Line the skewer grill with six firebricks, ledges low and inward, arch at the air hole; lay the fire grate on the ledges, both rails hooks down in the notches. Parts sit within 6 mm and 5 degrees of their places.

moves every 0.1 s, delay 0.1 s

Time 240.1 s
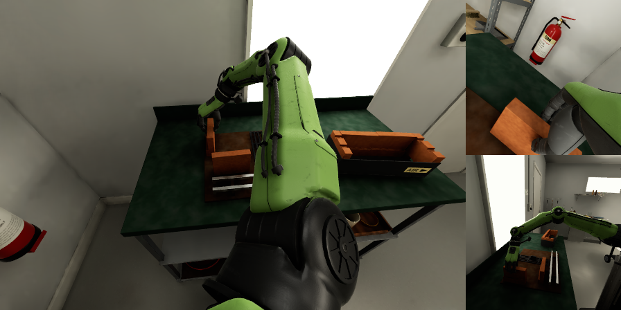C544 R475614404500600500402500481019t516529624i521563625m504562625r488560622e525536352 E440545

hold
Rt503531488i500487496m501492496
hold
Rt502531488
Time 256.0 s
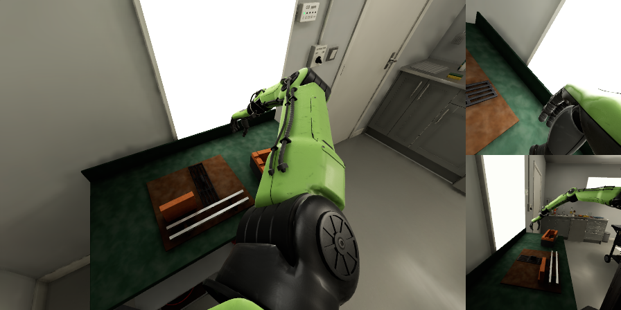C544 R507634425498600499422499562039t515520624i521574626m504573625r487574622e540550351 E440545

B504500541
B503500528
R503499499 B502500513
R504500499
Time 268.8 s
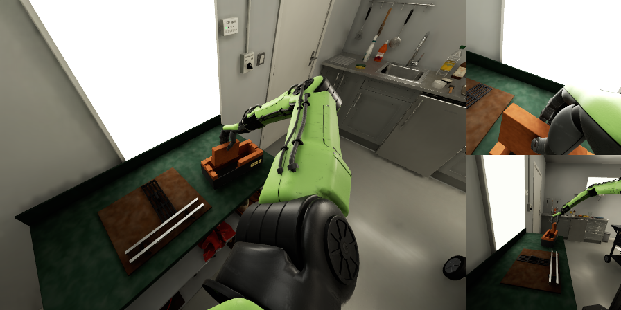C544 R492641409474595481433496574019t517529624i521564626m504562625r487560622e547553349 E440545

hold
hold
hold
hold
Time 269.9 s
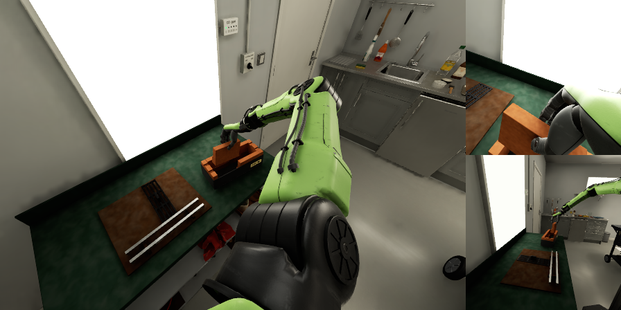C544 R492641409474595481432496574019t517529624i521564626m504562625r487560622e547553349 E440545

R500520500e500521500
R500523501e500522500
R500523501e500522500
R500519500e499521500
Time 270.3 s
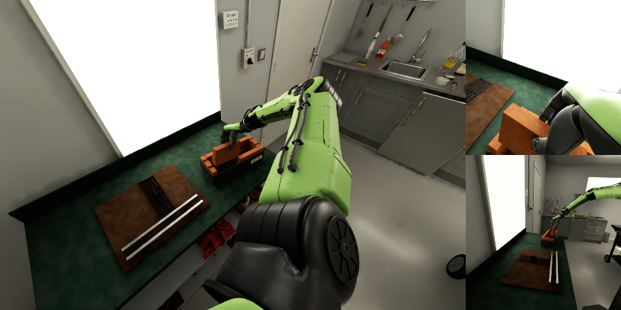C544 R492641409474595481432496574019t517529624i521564626m504562625r487560622e547552349 E440545

R499511500e499515500
hold
hold
hold
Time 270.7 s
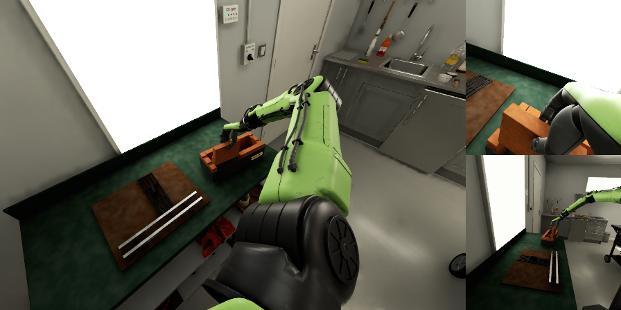C544 R492640409474595481432496573019t517529624i521564626m504562625r487560622e547553349 E440545

hold
hold
R504499501
R507500502
R505501500501500499500
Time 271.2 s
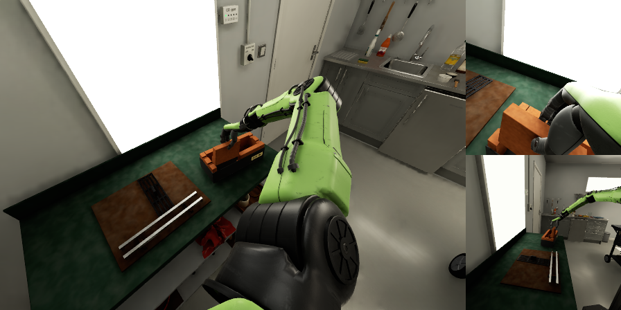C544 R492640409474595481432496573019t517529624i521564626m504562625r487560622e547554349 E440545

R501503498
R498503498501500499500
R498503499502500498500
R497502498502500498500
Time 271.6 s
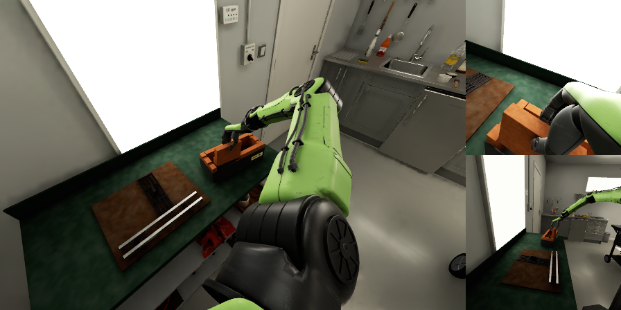C544 R494642409475595482432496573019t517529624i521564626m504562625r487560622e548554349 E440545

R497503497502500498500
R497504497502500497500
R497504496502500497500
R498502497
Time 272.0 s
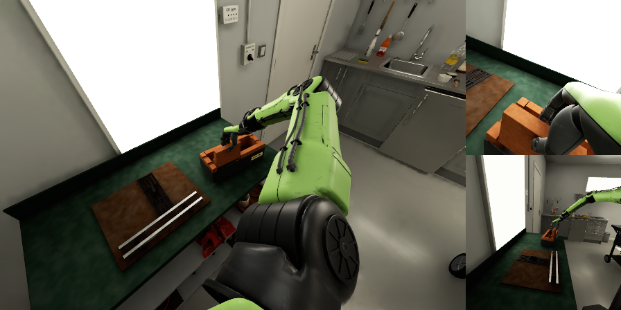C544 R492644408479597485432497573019t517529624i521564626m504562625r487560622e546553349 E440545

hold
hold
R500499499
R500503499e500505500
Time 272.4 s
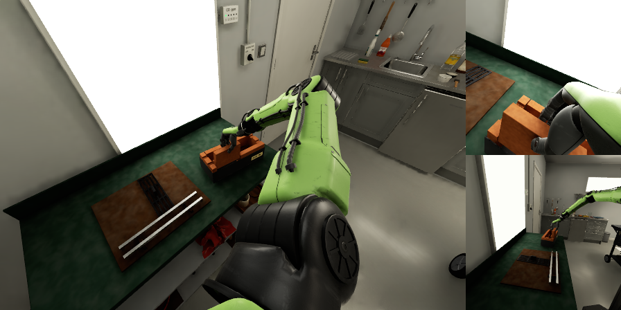C544 R492645408480597486432497573019t517529624i521564626m504562625r487560622e546553349 E440545

R500511500e500512500
R500519500e500519500
R500525501e500522500
R499526501e500523500
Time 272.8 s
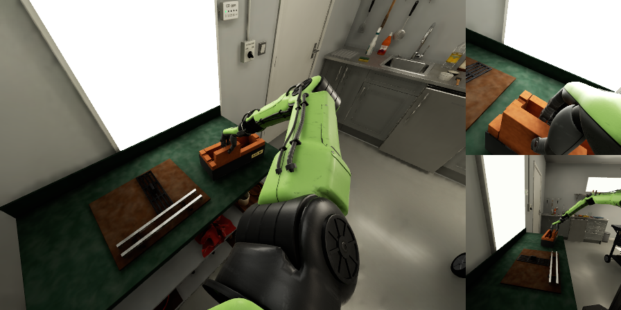C544 R492645407480597486432497573019t517529624i521564626m504562625r487560622e546552349 E440545

R499524501e500522500
R499522501e500522500
R499519501e499521500
R499513502e498517501
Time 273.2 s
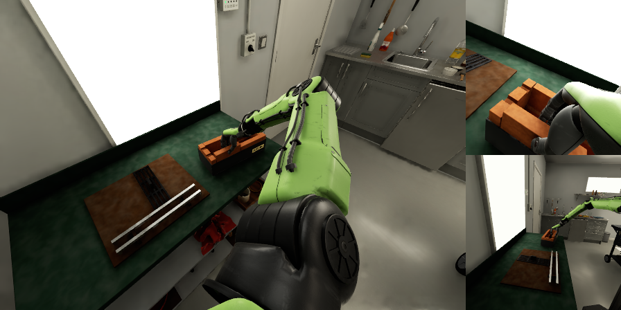C544 R492646407480597486432497574019t517529624i521564626m504562625r487560622e547552349 E440545

hold
hold
hold
hold
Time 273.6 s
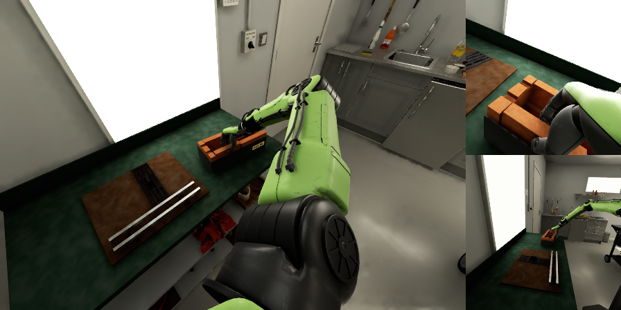C544 R492645408480597486432497573019t517529624i521564626m504562625r487560622e546553349 E440545

hold
R501501498
R501501497499500500500
R501501497
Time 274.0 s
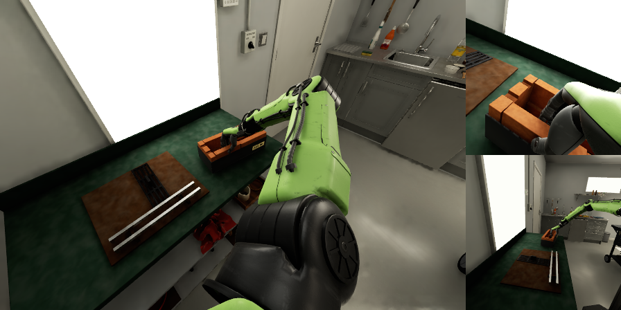C544 R492645407480597485432497573019t517529624i521564626m504562625r487560622e546553349 E440545

R500500498501500500500
R500500498
hold
hold
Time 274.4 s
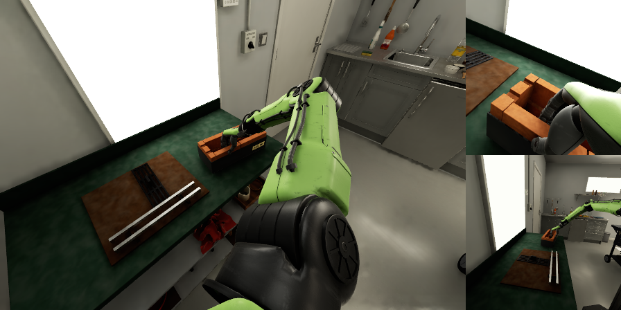C544 R493646407480597486432497573019t517530624i521565626m504563625r487560622e547554349 E440545

R500500499t501515495i500493498m500496498r500497499
Rt500499500i500499500m500499500r500499500
Rt500498500i500501500m500501500r500501500
Rt500497500i500502500m500502500r500503500
Rt500497500i500503500m500504500r500504500
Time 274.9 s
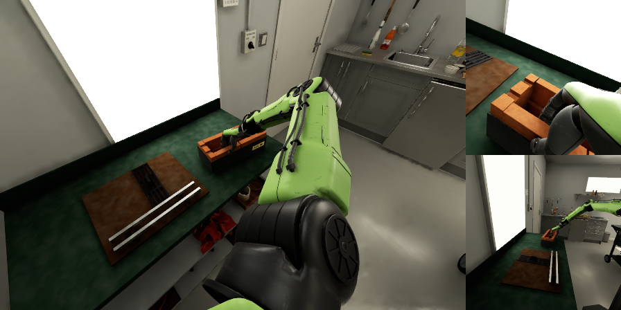C544 R492646407480597486432497573023t517528624i521566627m504564626r487561623e547554349 E440545

Rt499493500i500508499m500508500r500510499
Rt499495500
Rt499497500i500503499r500507499
Ri500499500m500501500
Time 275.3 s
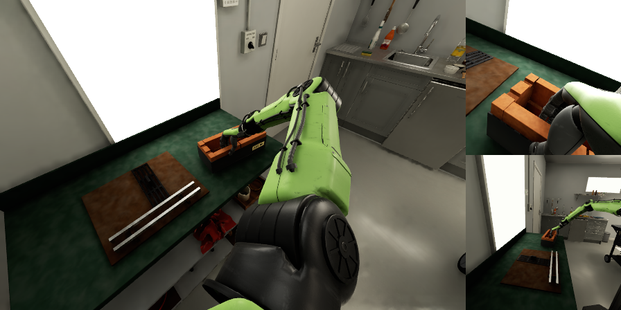C544 R492646407480597486432497573035t516522624i521573626m504571626r487570622e547554349 E440545

Rt499500500
hold
hold
R500497500
R500491500e500491500
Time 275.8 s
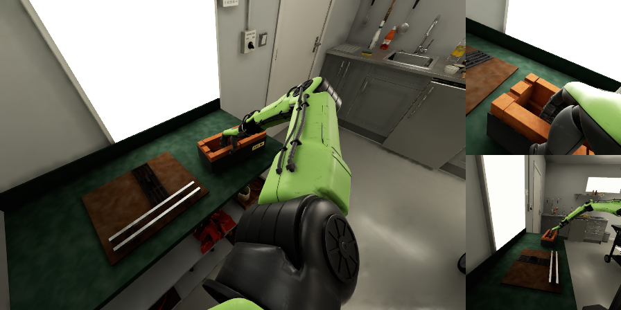C544 R493646407480597486432497573036t515521624i521572626m504572626r487573622e547554349 E440545

R500482500e500483500
R500476499e500478500
R500475498e500477500
R500478498e500478500
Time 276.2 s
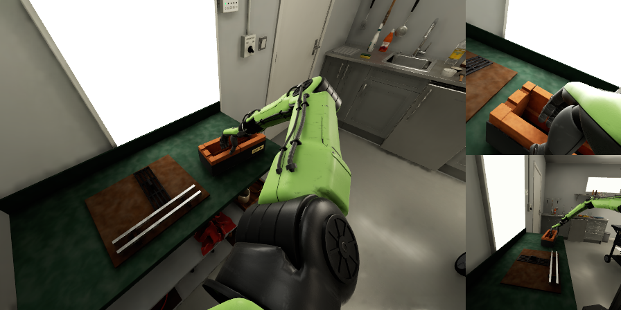C544 R493645407480597486432497573036t515521624i521572626m504572626r487573622e547555349 E440545

R500485499e500484500
R500494499
R500499500
hold
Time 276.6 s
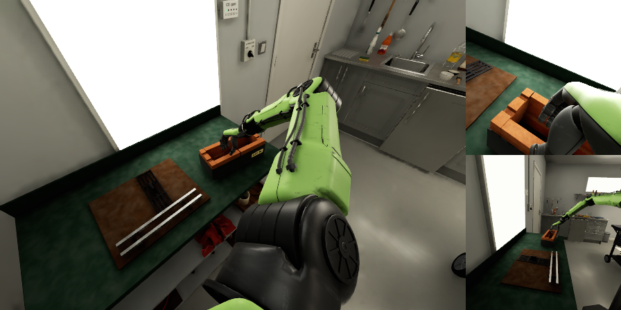C544 R493646407480597486432497573036t515521624i521572626m504572626r487573622e547554349 E440545

hold
hold
B505500502
B518500507
B533500513
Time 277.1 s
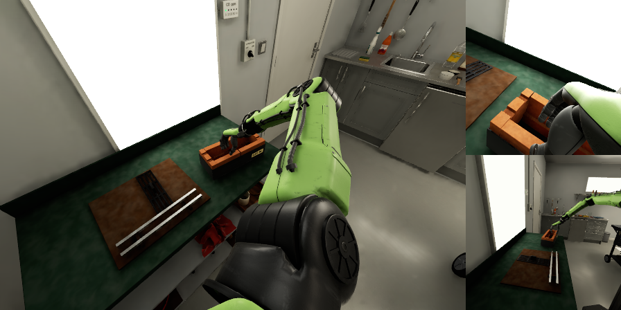C544 R492646407480597486432496573036t515521624i521572626m504572626r487573622e546554349 E440545

B539501516
B534501514
B519500507
hold
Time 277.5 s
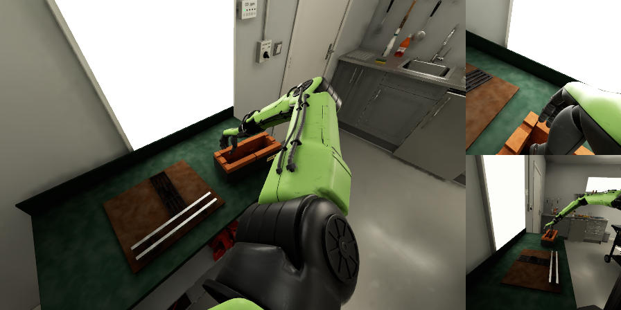C545 R493646406480597485432497573036t515522624i521572626m504572626r487573622e549554348 E440545

hold
hold
hold
hold
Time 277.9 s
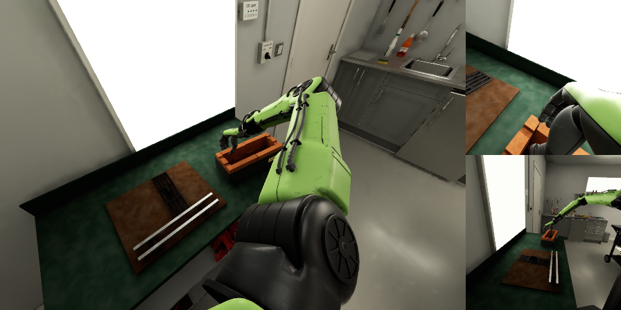C544 R492645407479597486432496573036t515522624i521572626m504572626r487573622e545554350 E440545

hold
hold
hold
hold
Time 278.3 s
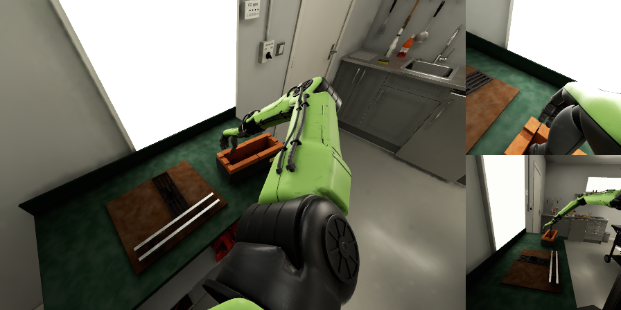C544 R493646407480597486432497573036t515522624i521572626m504572626r487573622e547554349 E440545

R503501506501502497500t500499500i500501499m500501499r500501500
R507501513502504494500
R511499520504505492500i500501500m500501500
R513498523506506490500
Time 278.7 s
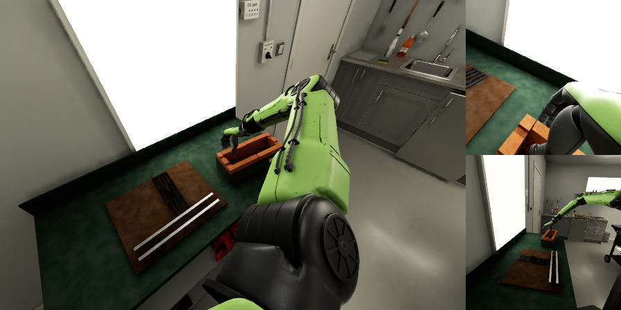C544 R495646410484598488434498575037t515521624i521573625m504573625r487574622e545553350 E440545

R511498523506506490500
R507498520506505492500
R503498515505503494500
R502498510503502496500
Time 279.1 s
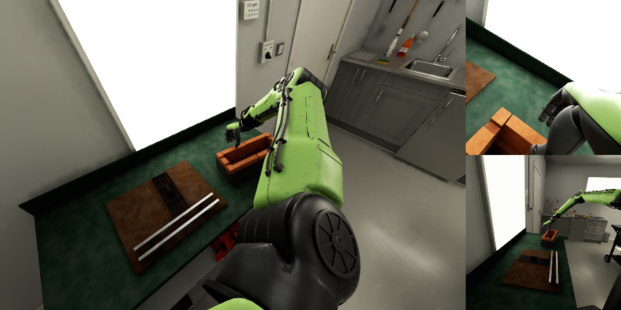C544 R500645419496600497440500580038t515521624i521573625m504573625r487574622e538550352 E440545

hold
hold
R500500500
hold
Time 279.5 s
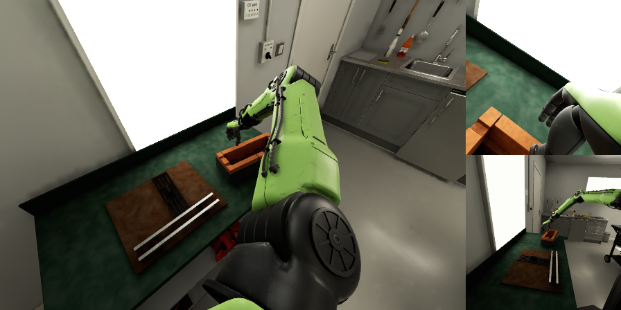C544 R500645422500600499442500581038t515521624i521573625m504573625r487574622e535549353 E440545

R500501500
R500505500e500505500
R500512500e500512500
R500520500e499518500
R500525500e499522500
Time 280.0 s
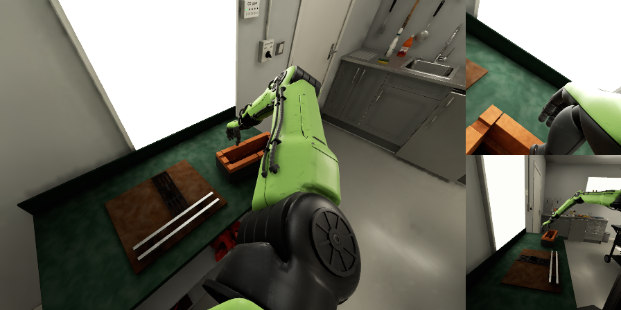C544 R500645422500600500442500581038t515521624i521573625m504573625r487574622e535549353 E440545

R499526501e498522500
R499522501e499522500
R499516501e501518500
R500507500e501509500
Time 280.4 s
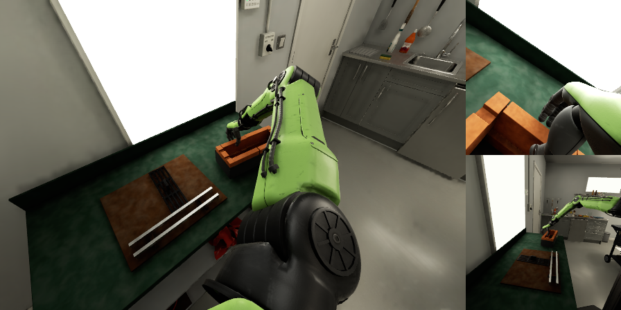C544 R500646422500600500442501582038t515521624i521573625m504573625r487574622e535550353 E440545

hold
hold
hold
hold
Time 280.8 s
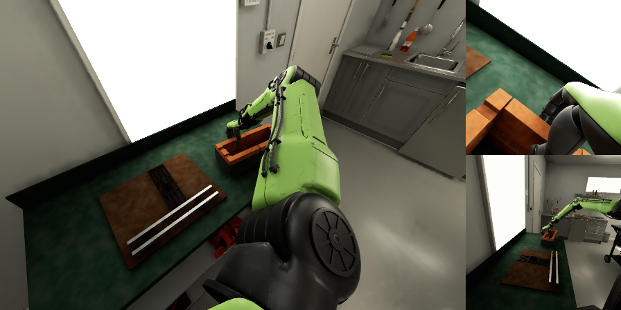C544 R500645422500600499442500581038t515521624i521573625m504573625r487574622e535549353 E440545

Rt500504500i500496500m500495500r500496500
Rt500505500i500495500r500495500
Ri500495500m500495500r500495500
Rt500504500i500495500m500495500r500495500
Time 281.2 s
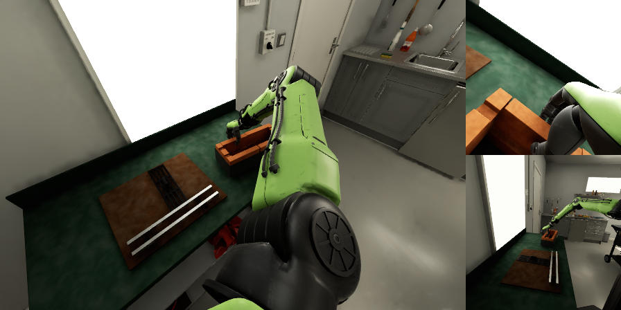C544 R500645422500600499442500581030t515525624i521569625m504569625r487570622e535549353 E440545

Rt500503500i500495500m500495500r500495500
Rt500503500i500495500m500494500r500495500
Rt500504500i500499500m500494500r500495500
Rt500505499i500496499m500498499r500494500
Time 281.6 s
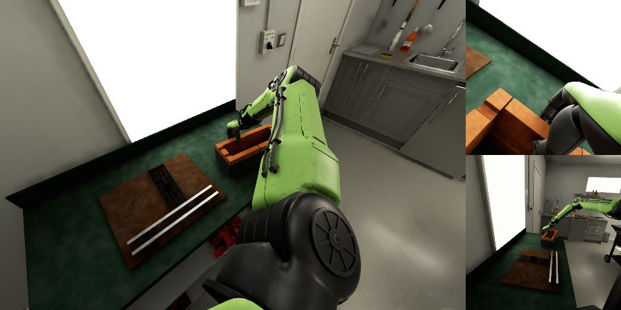C544 R500645422500600499442500581023t516527624i521565626m504564626r487564622e535549353 E440545

Rt501518495i499489497m500496498
Rt503529489i499483494m501492496r501496498
Rt503532487i499481493m501491496r501494498
Rt503533486i499480492m501489495
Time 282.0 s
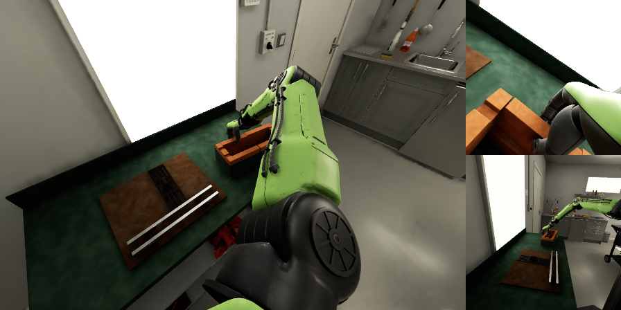C544 R500645422500600499442500581019t516529624i521564625m504563625r487561622e535549353 E440545

Ri499480493m500490496r501496499
Rr501495498
hold
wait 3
Rt504532486r500496499
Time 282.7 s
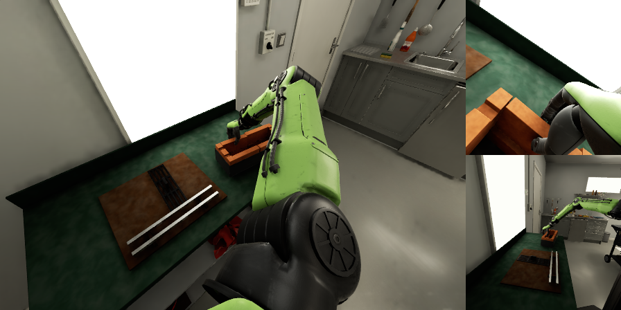C544 R500645422500600499442500581019t516529624i520563625m504562625r487560622e535549353 E440545

Rt503532486
hold
hold
Rt502533486
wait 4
R497498501503498499500
R495497501504496499500
R496498500503497499500
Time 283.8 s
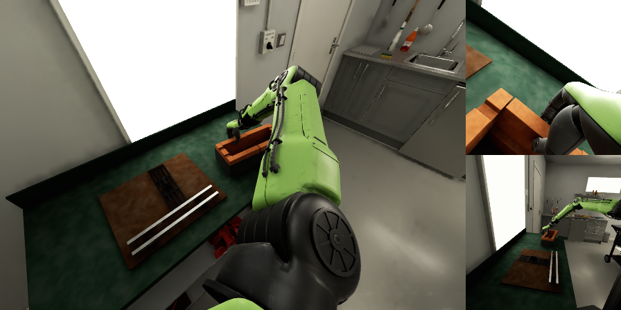C544 R500645422500600502440499580019t516529624i520563625m504562625r487561622e535549352 E440545

hold
hold
Rt504525491i500485495m501493497r500496499
Rt501509498i500495499m500497499r500499500
Rt500499500i500501500m500501500r500501500
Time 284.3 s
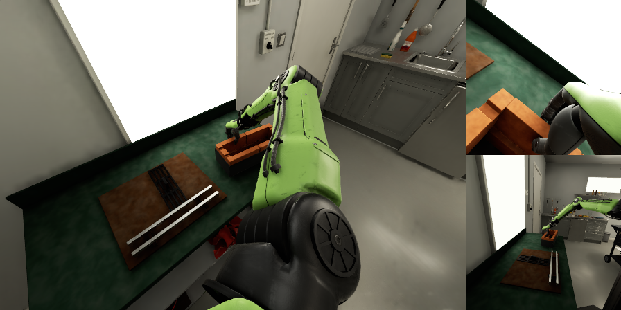C544 R499645422501600503438498579019t516529624i520564626m504562625r487561622e536549352 E440545

Rt500498500i500502500m500502500r500502500
Rt500498500i500503500m500503500r500504500
Rt500497500i500504500m500505500r500505500
Rt500494500i500506500m500508500r501509499
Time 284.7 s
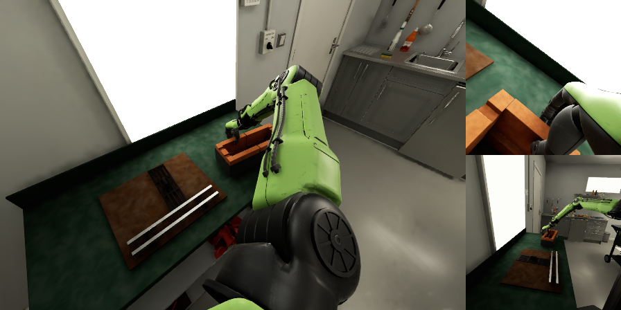C544 R499644423501600504438498579026t516525624i520566626m504565626r487564622e536549353 E440545

Rr501508499
Rt499498500i501503500m500503500
Rr500502500
hold
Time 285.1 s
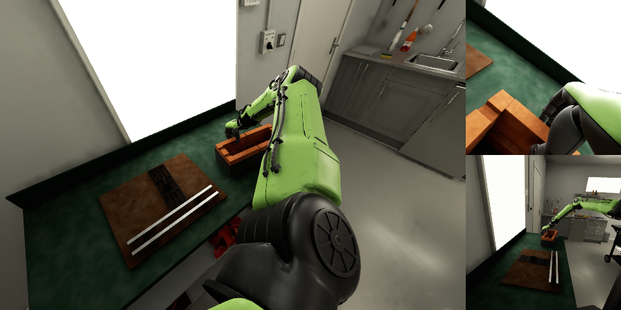C544 R499644423501600504438498579036t515521624i521572626m504572626r488573621e536549352 E440545

Rt500501500
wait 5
R501500500
hold
hold
hold
R499497500
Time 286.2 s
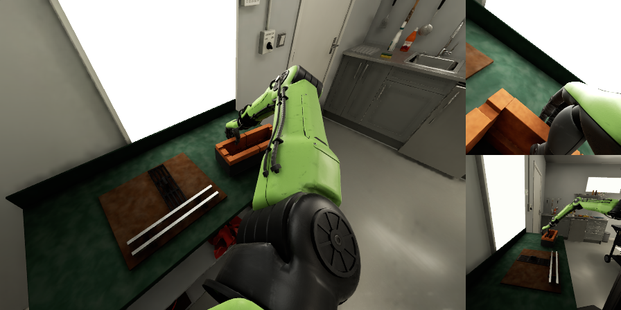C544 R499644423501600504438498579035t515522624i521572626m504572626r488573622e536549352 E440545

R499491500e499490500
R500483499e500484500
R500477499e501479500
R500476498e501478500
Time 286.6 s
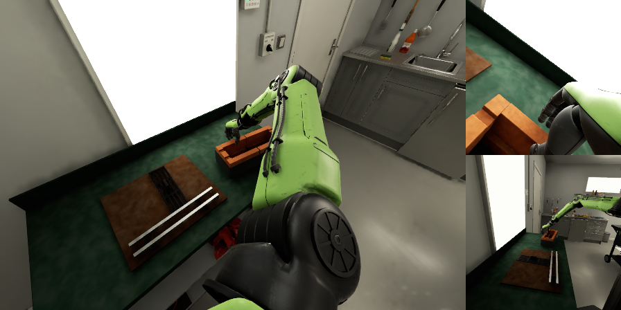C544 R499644423501600504438498579035t515522624i521572626m504572626r488573622e536550352 E440545

R500480499e500479500
R500489499e500487500
R500497500
hold
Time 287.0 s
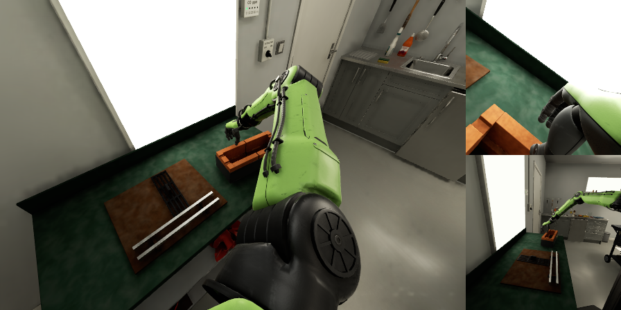C544 R499645422501600504438498579035t515522624i521572626m504572626r488573622e536549353 E440545

hold
hold
hold
B500500504
B501500514
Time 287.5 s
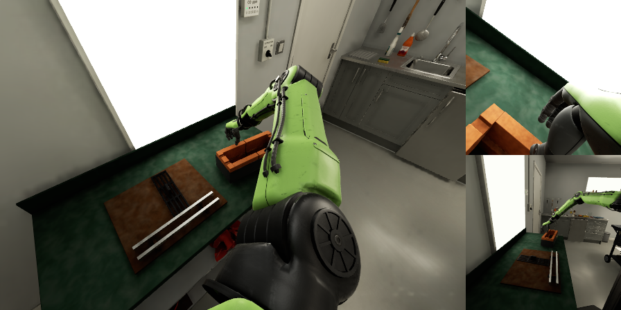C544 R499644423501600504439498579035t515522624i521572626m504572626r488573622e536549352 E440545

B502500529
R497500500 B504500545
B505500557
R496500500 B505500566
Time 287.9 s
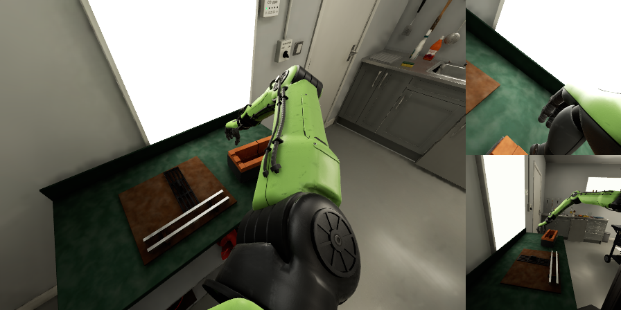C544 R499644422501600504438497579035t515522624i521572626m504572626r488573622e538549352 E440545

B505500571
R499499499 B506500572
B506500570
B505500565
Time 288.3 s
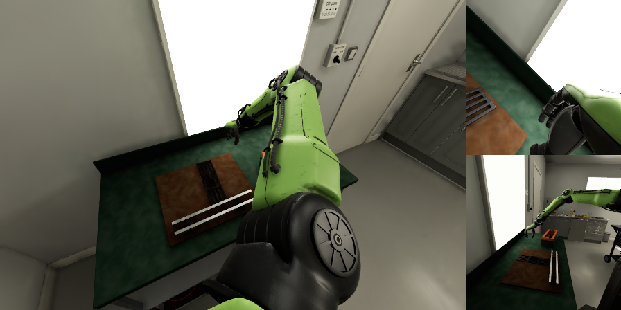C544 R498644422501600504438498579035t515522624i521572626m504572626r488573622e539548352 E440545

B504500556
R502500499 B504500544
B503500530
R503499500 B502500515
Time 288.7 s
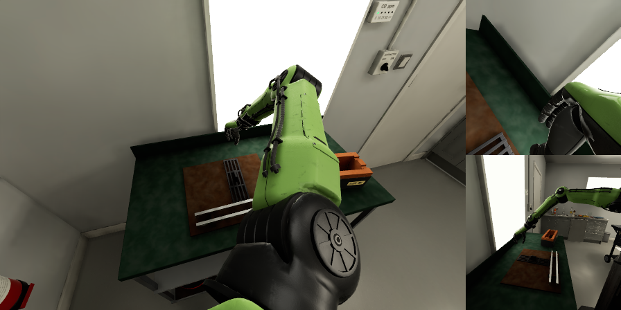C544 R499644422501600504438498579035t515522624i521572626m504572626r488573622e537548352 E440545

R503499501
hold
hold
hold
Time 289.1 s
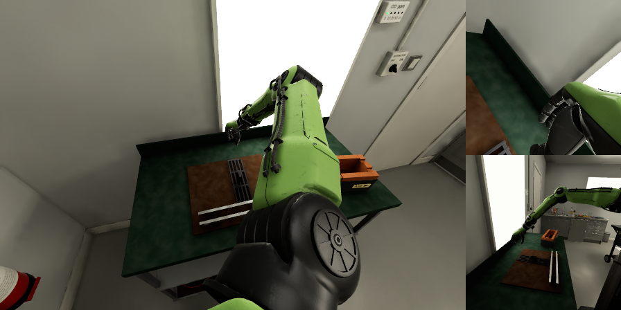C544 R499644423501600504439498579035t515522624i521572626m504572626r488573622e536549352 E440545

hold
R499500497500497499500t500502500i500497500m500498500r500498500
R499501494499492498500t500504499i500496499r500496500
R500500491498488497500t501510498i500493498m500497499
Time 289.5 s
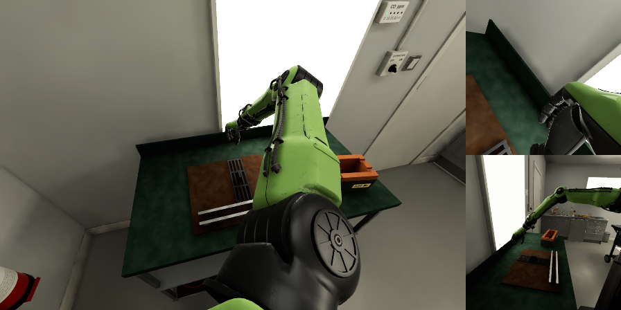C544 R499645422502600503436498577033t515523624i521570626m504571626r488572622e536549352 E440545

R501499489497485497500t500502500i500498500m500499500
R501500487497483498500t500506499i500496499m500498499
R502500486498482498500t500498501i500501501m500499500
R503500485498482499500t500497501i500502501
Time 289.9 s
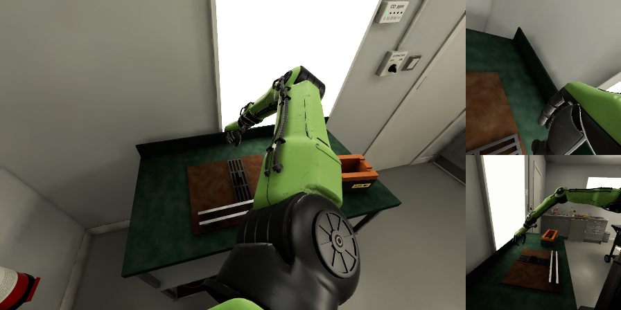C544 R500645417505600501420504560023t515529623i521565625m504568625r488569622e537549352 E440545

R503499485497483500500i500503501
R503499485497483500500
R503500484498482500500
R504500483498482501500
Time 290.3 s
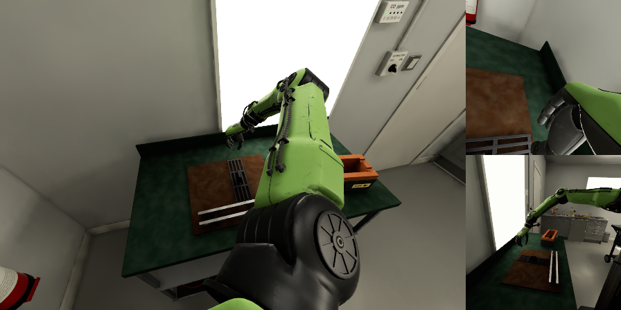C544 R501644410506600499407506536028t515525625i521568626m504568625r488569622e539550351 E440545

R505500483498483502500
R506500483498483503500
R506499482498482503500
R506499482499483504500
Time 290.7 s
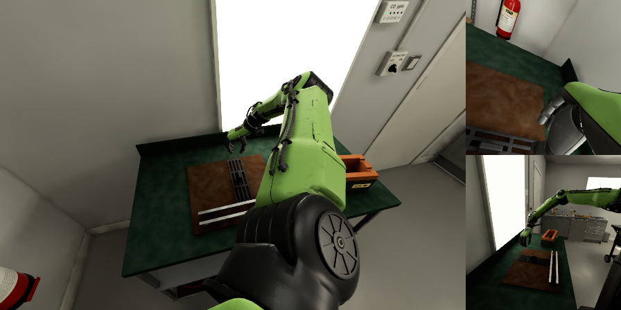C544 R503645403503600498401503510028t515525625i521568626m504568625r488569622e542551351 E440545

R507499483499483504500
R507498484499483505500
R506497484500484506500
R504496486500486506500
